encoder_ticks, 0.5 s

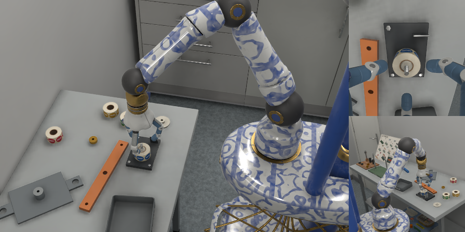R joints 25 30 51 107 -28 56 -111, 477 111 81, 0 0 -100, -86 51 0, 64, tips 0 -40 142, 35 20 142, -35 20 142. Torso joints 496. Base. Camera 171 975 1152, 15 -67 -73, -98 -21 -1
2334,2389,2629,3270,1732,2685,783,64,0,-40,142,35,20,142,-35,20,142,496,0,0,2048

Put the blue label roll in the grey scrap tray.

2292,2437,2578,3303,1671,2609,833,64,0,-40,142,35,20,142,-35,20,142,496,0,0,2048
